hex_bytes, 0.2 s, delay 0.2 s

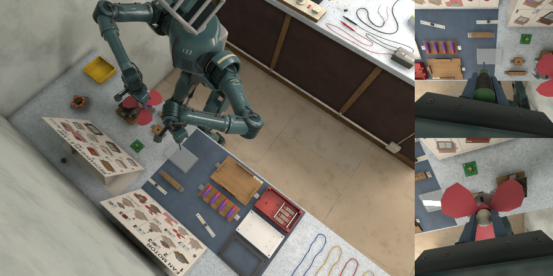R -304 1187 689, 0 100 1, -76 -1 65, 31. L -124 1101 480, 1 100 0, -60 1 80, 29. Base. Camera 1422, 0 92 40, 100 0 0

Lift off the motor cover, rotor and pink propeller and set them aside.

7F376E94F800800800FFF800800800800800800FDB800800800
